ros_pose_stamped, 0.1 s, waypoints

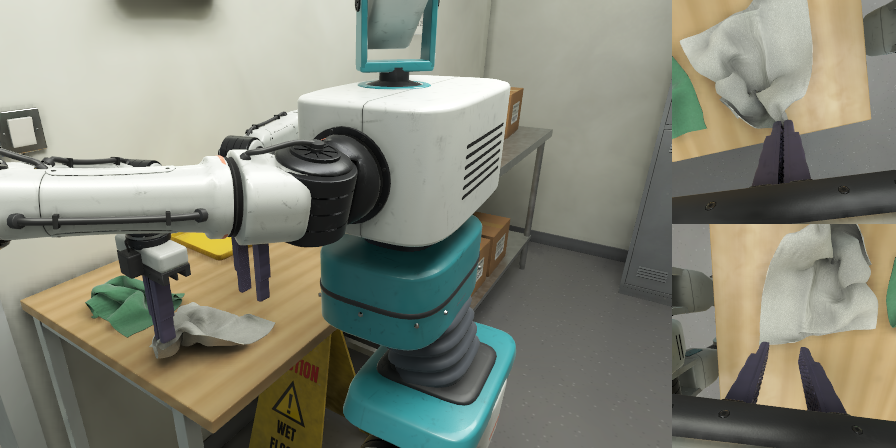R 322 48 78, 0 0 -100, 99 -14 0, 41. L 359 225 73, 0 0 -100, -99 13 0, 2. Base. Camera -230 632 536, 49 -78 -38, -85 -53 -1
right_pose: {position: {x: 0.3217, y: 0.0484, z: 0.0778}, orientation: {x: 0.755, y: 0.656, z: -0.001, w: 0.001}}
right_gripper: {position: 0.0408}
left_pose: {position: {x: 0.3592, y: 0.2251, z: 0.0732}, orientation: {x: -0.659, y: 0.752, z: 0.002, w: 0.001}}
left_gripper: {position: 0.0024}
base: {forward: 0.0000, left: 0.0000, turn_left: 0.000}

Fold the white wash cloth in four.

right_pose: {position: {x: 0.3198, y: 0.0496, z: 0.0748}, orientation: {x: 0.754, y: 0.657, z: 0.001, w: 0.000}}
left_pose: {position: {x: 0.3590, y: 0.2254, z: 0.0732}, orientation: {x: -0.659, y: 0.752, z: 0.002, w: 0.001}}
left_gripper: {position: 0.0020}
base: {forward: 0.0000, left: -0.0001, turn_left: 0.000}
